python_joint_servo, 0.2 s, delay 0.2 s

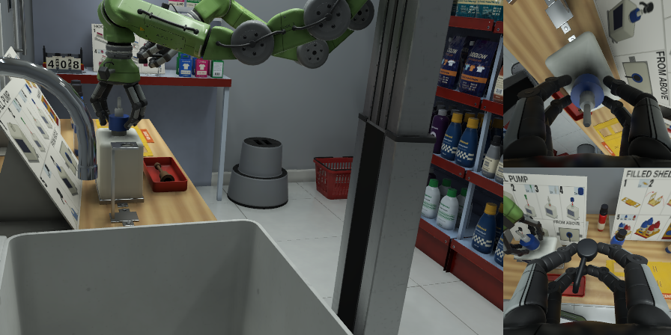R joints -5 -39 73 86 164 82 -122, 569 -126 306, 74 18 -64, 24 -97 0, 23, tips 19 -19 146, 18 20 146, -18 5 141, -18 -5 141. L joints -11 34 20 51 132 132 -59, 629 92 185, 0 0 -100, 93 -37 0, 46, tips 18 31 146, 18 -31 146, -18 -31 147, -18 31 147. Torso joints 837. Base. Camera 538 1360 490, -18 -94 -31, -98 16 8
right.servo_j([-0.085, -0.689, 1.272, 1.493, 2.859, 1.435, -2.130])
right.gripper.move(0.023)
right.move_thumb(0.019, -0.019, 0.146)
right.move_index(0.018, 0.020, 0.146)
right.move_middle(-0.018, 0.005, 0.141)
right.move_ring(-0.018, -0.005, 0.141)
left.servo_j([-0.188, 0.598, 0.345, 0.887, 2.299, 2.308, -1.031])
left.gripper.move(0.046)
left.move_thumb(0.018, 0.031, 0.146)
left.move_index(0.018, -0.031, 0.146)
left.move_middle(-0.018, -0.031, 0.147)
left.move_ring(-0.018, 0.031, 0.147)
torso.move(0.837)
base.move(0.000, 0.000, 0.000)

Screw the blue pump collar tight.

right.gripper.move(0.008)
right.move_thumb(0.019, 0.018, 0.124)
right.move_index(0.019, -0.028, 0.115)
right.move_middle(-0.018, -0.026, 0.119)
right.move_ring(-0.018, 0.026, 0.119)
left.servo_j([-0.188, 0.631, 0.249, 0.968, 2.276, 2.338, -0.143])
left.move_thumb(0.018, 0.032, 0.146)
